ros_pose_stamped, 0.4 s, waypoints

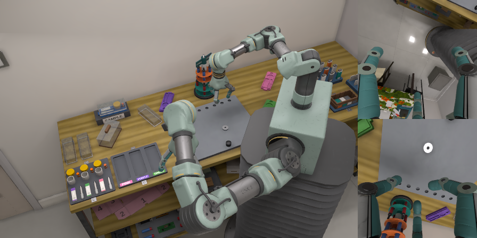R 415 -338 160, -1 -1 -100, 85 52 -1, 56, tips 0 -44 145, 28 16 134, -28 16 134. L 337 302 464, 0 0 -100, 0 -100 0, 142, tips 0 82 147, 71 -41 147, -71 -41 147. Base. Camera 30 933 1429, 30 -61 -73, -93 -36 -8
right_pose: {position: {x: 0.4150, y: -0.3378, z: 0.1601}, orientation: {x: -0.490, y: -0.872, z: 0.006, w: 0.002}}
right_gripper: {position: 0.0560}
right_thumb: {thumb_x: 0.0000, thumb_y: -0.0441, thumb_z: 0.1454}
right_index: {index_x: 0.0275, index_y: 0.0158, index_z: 0.1341}
right_middle: {middle_x: -0.0280, middle_y: 0.0159, middle_z: 0.1345}
left_pose: {position: {x: 0.3372, y: 0.3019, z: 0.4636}, orientation: {x: 1.000, y: 0.000, z: -0.001, w: 0.001}}
left_gripper: {position: 0.1421}
left_thumb: {thumb_x: 0.0000, thumb_y: 0.0820, thumb_z: 0.1466}
left_index: {index_x: 0.0711, index_y: -0.0410, index_z: 0.1465}
left_middle: {middle_x: -0.0711, middle_y: -0.0410, middle_z: 0.1465}
base: {forward: 0.0000, left: 0.0000, turn_left: 0.000}

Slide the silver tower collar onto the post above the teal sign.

right_pose: {position: {x: 0.3709, y: -0.2798, z: 0.0851}, orientation: {x: -0.482, y: -0.876, z: 0.003, w: 0.002}}
right_gripper: {position: 0.0366}
right_thumb: {thumb_x: 0.0000, thumb_y: -0.0285, thumb_z: 0.1376}
right_index: {index_x: 0.0208, index_y: 0.0123, index_z: 0.1297}
right_middle: {middle_x: -0.0183, middle_y: 0.0103, middle_z: 0.1296}
left_pose: {position: {x: 0.3375, y: 0.3021, z: 0.4635}, orientation: {x: 1.000, y: 0.000, z: 0.000, w: 0.001}}
base: {forward: 0.0004, left: 0.0005, turn_left: 0.000}
